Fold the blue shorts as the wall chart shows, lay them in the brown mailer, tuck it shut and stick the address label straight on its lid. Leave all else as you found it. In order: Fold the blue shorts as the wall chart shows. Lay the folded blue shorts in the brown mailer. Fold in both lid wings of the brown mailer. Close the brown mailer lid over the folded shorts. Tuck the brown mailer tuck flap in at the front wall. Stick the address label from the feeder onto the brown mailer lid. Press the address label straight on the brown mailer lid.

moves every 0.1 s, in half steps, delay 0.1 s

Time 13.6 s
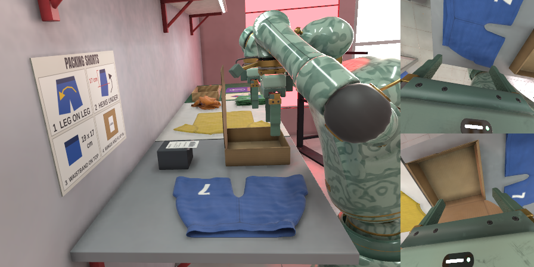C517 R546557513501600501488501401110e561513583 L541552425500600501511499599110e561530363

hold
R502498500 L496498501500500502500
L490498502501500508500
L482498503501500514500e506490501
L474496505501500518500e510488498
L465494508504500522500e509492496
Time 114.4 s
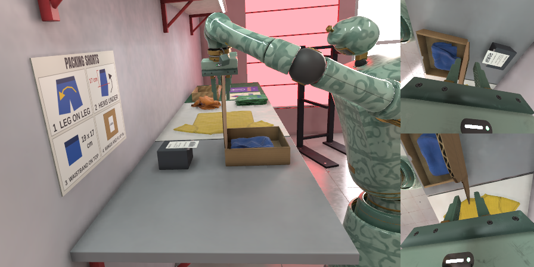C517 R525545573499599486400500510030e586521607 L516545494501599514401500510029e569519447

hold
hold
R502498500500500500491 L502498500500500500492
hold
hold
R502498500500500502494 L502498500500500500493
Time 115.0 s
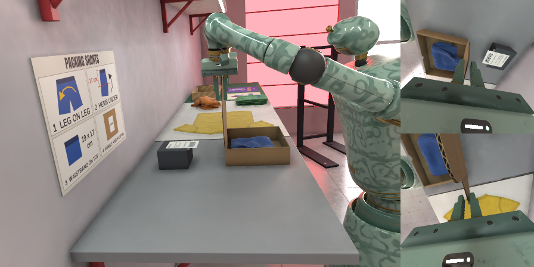C517 R525545573499599486400500510014e586521607 L516545494502599514401500510014e569519447

hold
R502498502500500500500
hold
hold
hold
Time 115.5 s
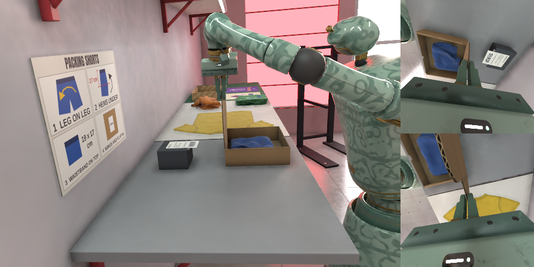C517 R525545573499599486400500510005e586521607 L516545493502599514401500510005e569519447

R504500499500506500500 L502498500500494502500
R506500499500512500500 L504498499500488502500
R508498499500520500500 L508498501500480500500
R510498498500526500500 L510498500500474500500
R512498498500530500500e499514514 L512498500500470500500
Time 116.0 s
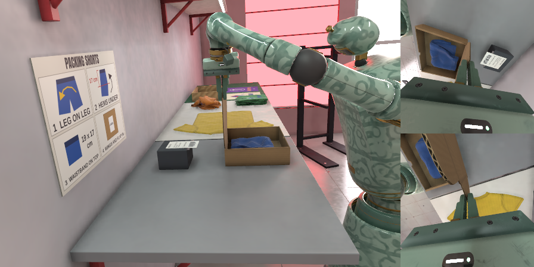C517 R526545573497599486402500521005e587521609 L516545494500599514400500498005e569520445

R513498495500534500500 L514498499500466500500
R513498494500536500500 L514500501500464500500
R513498494500538500500 L515498503500462500500
R513498492498536500500 L513498506500462500500
R510498490498536498500 L514500508502464500500
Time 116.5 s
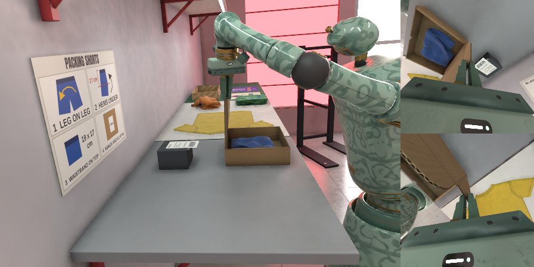C517 R529545572492599489415499552007e587524612 L519545494494599513406499466007e569521441

R510498488498536498500e502498502 L514500510502464498500e496514499
R512498486500536500500 L514498510502464498500
R512498488500536500500 L514498512500464500500
R510500488498536500500 L510502512500464500500
R506500487498536500500e500498500 L508500513502464500500
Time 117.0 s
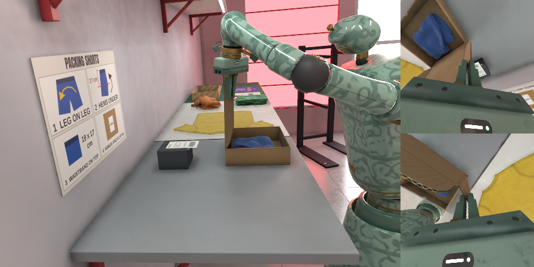C517 R531545570489599492437499578006e588525614 L522545495491599510423500436006e569523440

R508498486498538500500e502494498 L512498512502464500500
R507498484498538500500e501496496 L512498512500464500500e502494502
R507498484498536500500e501492494 L510498512500464500500e501488508
R507498484500536500500 L509500515500464500500
R503498485500536500500 L506500513500464500500
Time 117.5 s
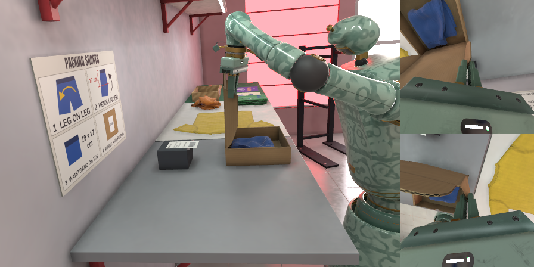C517 R533545567487599496468500595006e588524613 L524545498488599507450500414006e569523441

R501498486498536500500 L506500513500464500500e500490512
R504498487498536498500e498490490 L507498515502464500500
R504498487500532498500 L506498513502468500500
R502498487500528500500 L506500511500472500500
R500500490500522500500 L504502509500478500500
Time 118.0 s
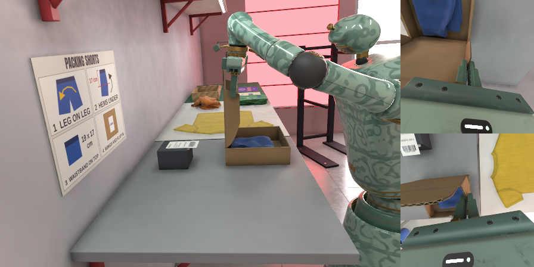C517 R533545564486599500500500600006e587522610 L525545501486599503480500402005e569521443

R501500494500514500500e495498495 L501500508500484500500e503490508
R503498493500506500500
hold
R502498498498500500500
hold
